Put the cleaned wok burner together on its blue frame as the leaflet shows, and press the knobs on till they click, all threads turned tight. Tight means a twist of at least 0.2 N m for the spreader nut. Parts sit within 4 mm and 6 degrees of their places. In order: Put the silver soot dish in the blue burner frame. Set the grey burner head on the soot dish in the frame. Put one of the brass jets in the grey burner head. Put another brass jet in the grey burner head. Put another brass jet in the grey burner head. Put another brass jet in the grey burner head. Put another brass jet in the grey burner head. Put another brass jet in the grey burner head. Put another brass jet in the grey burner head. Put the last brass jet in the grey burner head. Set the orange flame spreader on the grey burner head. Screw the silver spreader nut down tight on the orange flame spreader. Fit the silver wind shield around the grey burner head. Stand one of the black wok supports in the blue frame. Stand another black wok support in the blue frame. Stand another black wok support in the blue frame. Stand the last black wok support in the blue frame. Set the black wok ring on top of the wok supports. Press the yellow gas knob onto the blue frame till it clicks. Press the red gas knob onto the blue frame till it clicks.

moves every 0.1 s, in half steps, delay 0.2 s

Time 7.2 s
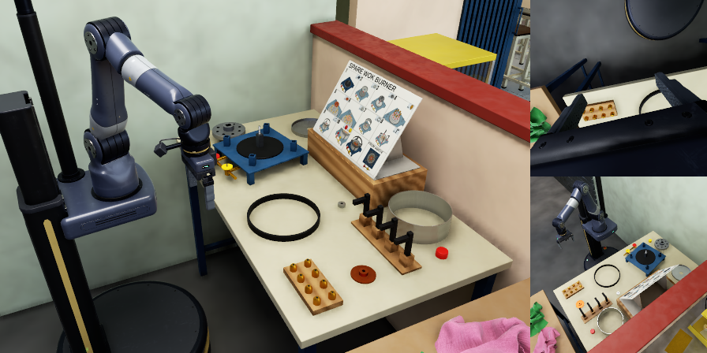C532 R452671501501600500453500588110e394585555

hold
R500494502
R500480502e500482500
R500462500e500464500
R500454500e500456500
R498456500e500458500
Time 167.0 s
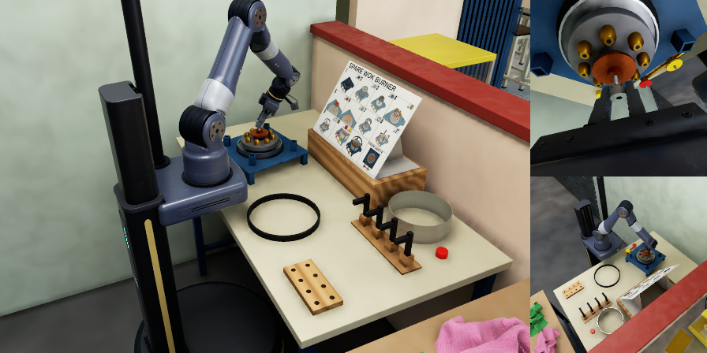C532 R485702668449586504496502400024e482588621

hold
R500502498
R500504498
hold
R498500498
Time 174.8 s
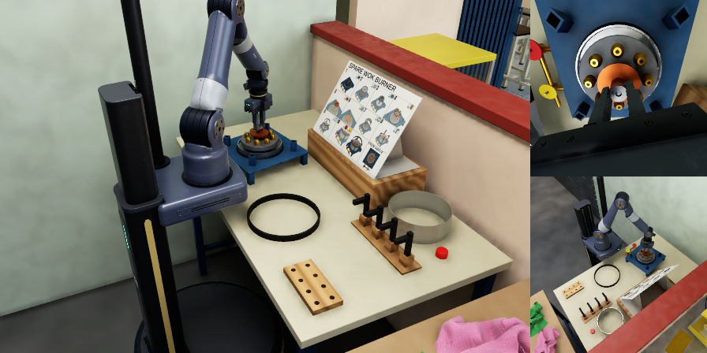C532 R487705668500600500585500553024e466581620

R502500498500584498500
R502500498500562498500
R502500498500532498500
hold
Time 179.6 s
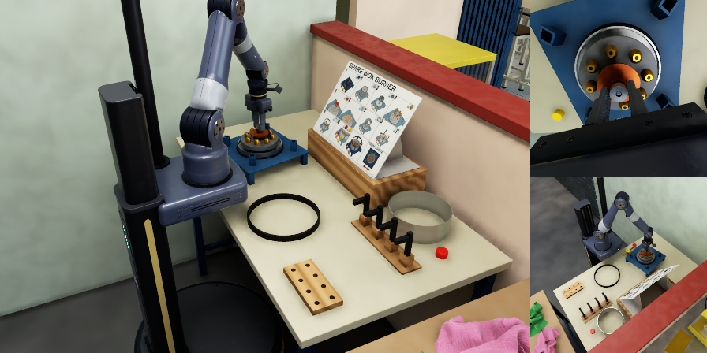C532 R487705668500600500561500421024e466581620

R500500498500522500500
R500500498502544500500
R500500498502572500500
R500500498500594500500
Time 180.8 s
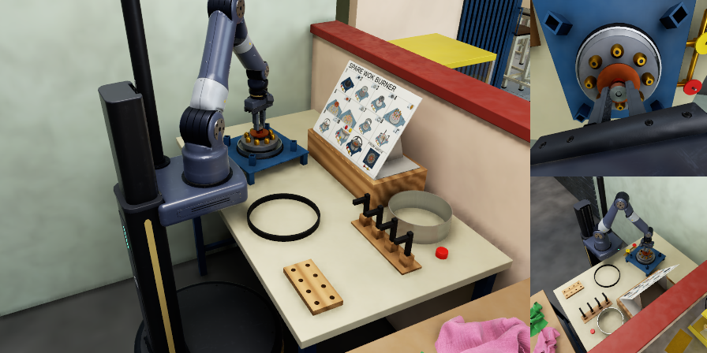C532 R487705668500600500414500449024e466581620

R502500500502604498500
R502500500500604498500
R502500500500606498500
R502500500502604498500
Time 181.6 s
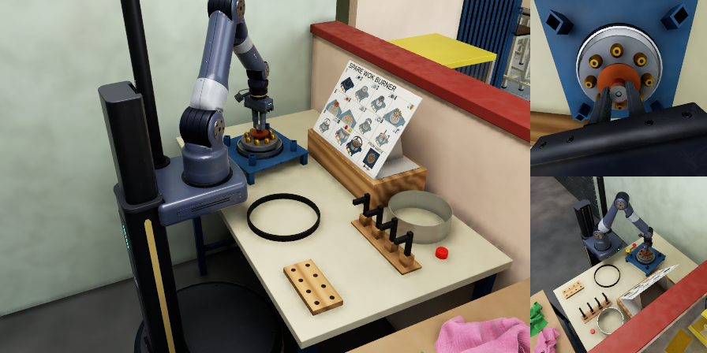C532 R487706668499600500441500581024e466581620

R502500500500604498500
R502500498500604498500
R502500498500606498500
R502500498500606498500
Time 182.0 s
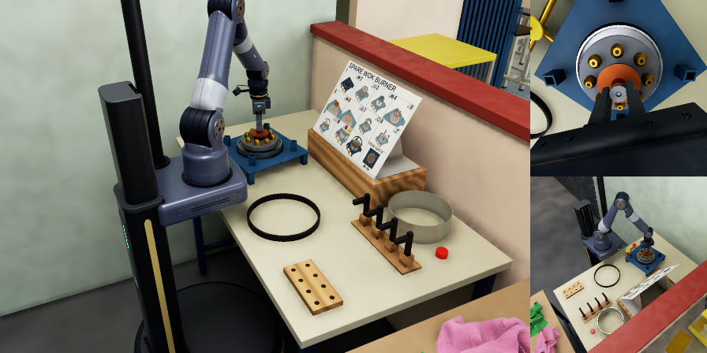C532 R487706668499600500524500597024e466581620

R502500498500604498500
R502500498500604498500
R502500498500604498500
R502500498500600498500
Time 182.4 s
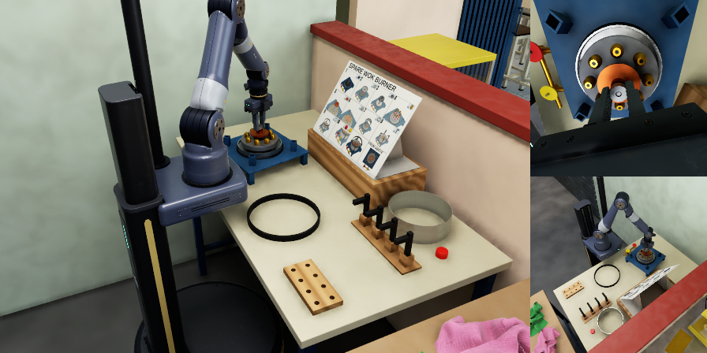C532 R487706668499600500581500559024e466581620

R502500498498584498500
R502500498498560498500
R502498498500532498500
hold
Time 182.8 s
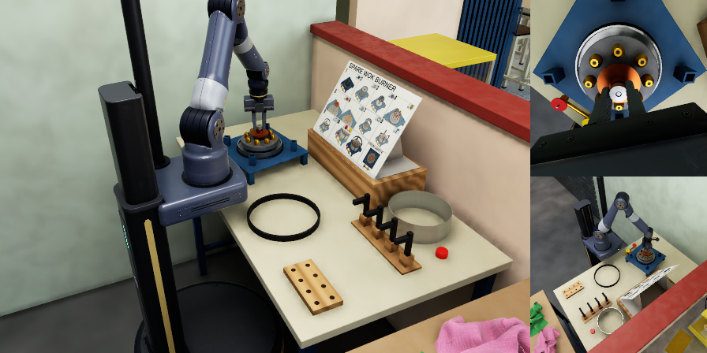C532 R487706668499600500600501496024e466581620

hold
R502498498500500498511
hold
hold
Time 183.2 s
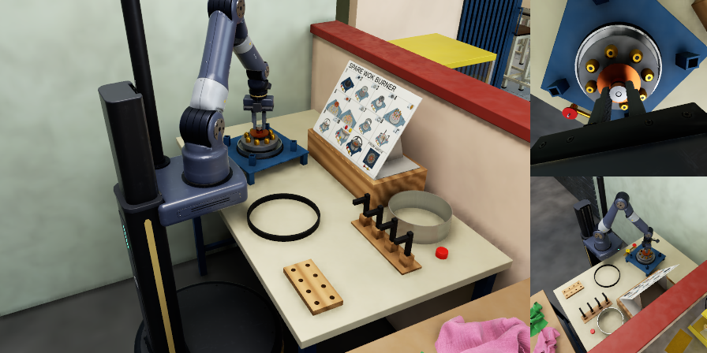C532 R487706668499600500599501487024e466581620

R498500498500498500500
R498500498500494500500
R500500498500478500500
R500498498500456500500
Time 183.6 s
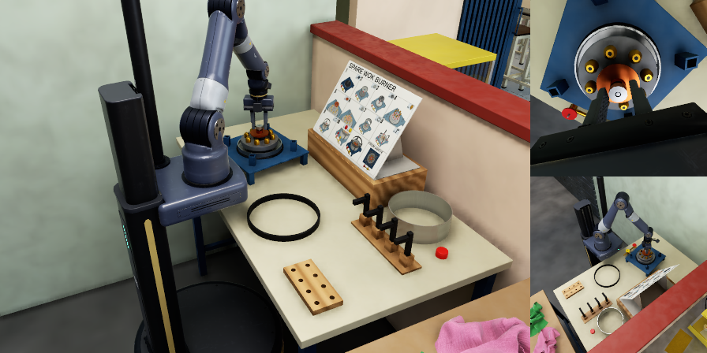C532 R487706668500600500599500489035e466581620

R500498498500428500500
R500498498500406500500
R500500496500398502500
R500500496500396502500
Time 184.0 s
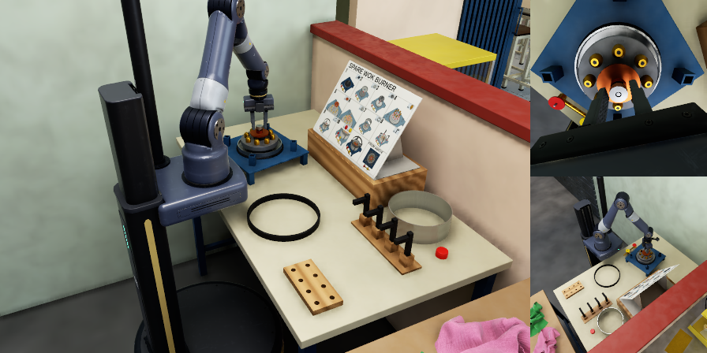C532 R487706668500600500592500538035e466581620

R500498498500396500500
R500498498500398500500
R500498498500396502500
R500500498500396502500
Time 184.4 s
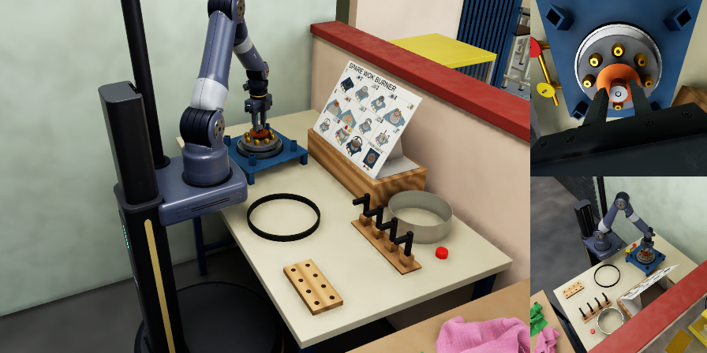C532 R487706668500600500539500592035e466581620

R500500498500396500500
R500498498500396500500
R500498498500396500500
R500498498500396500500
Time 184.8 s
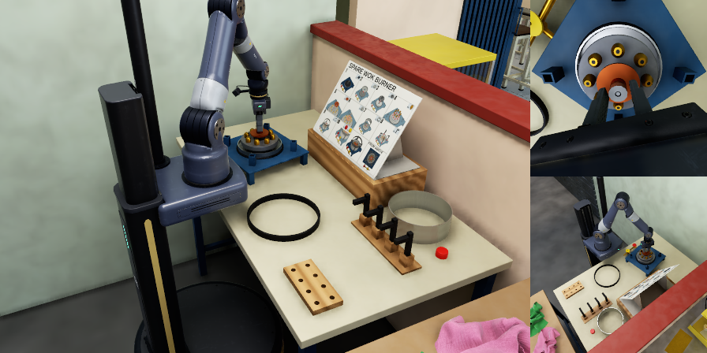C532 R487706668500600500471500596035e466581620

R500498498500394502500
R500498498500396502500
R500500496500398500500
R500500496500398500500
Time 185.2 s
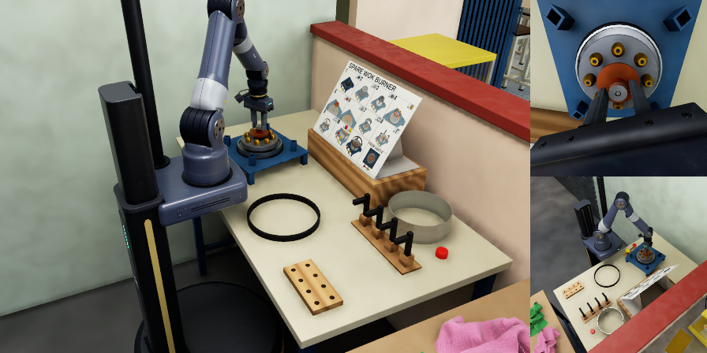C532 R487706668500600500408500538035e466581620

R500498498500396500500
R500498498500394500500
R500500498500396500500
R500500498500396500500
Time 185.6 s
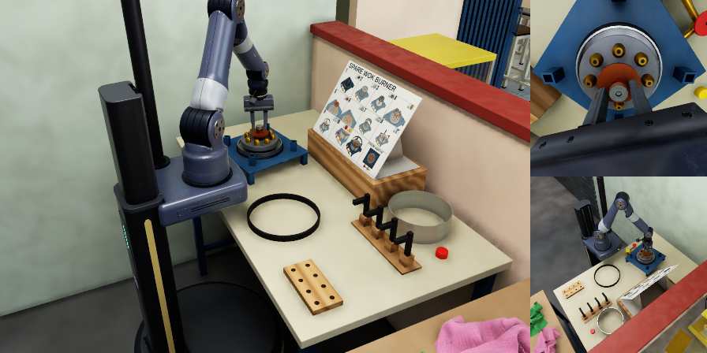C532 R487706668500600500404500472035e466581620

R500498498500396500500
R500498498500394500500
R500498498500398500500
R500500498500396500500
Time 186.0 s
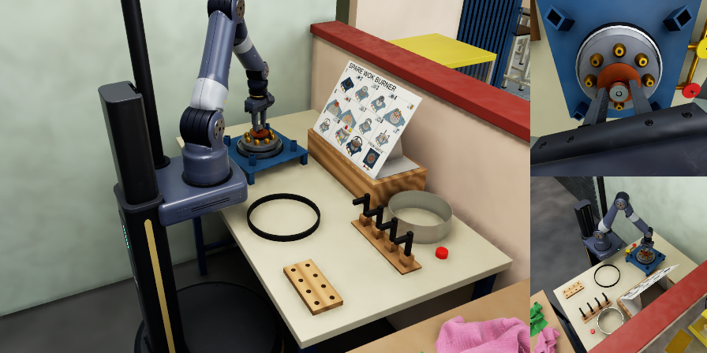C532 R487706668500600500452500412035e466581620

R500498498498396500500
R500498496498398500500
R500500498500418502500
R502500498500440502500
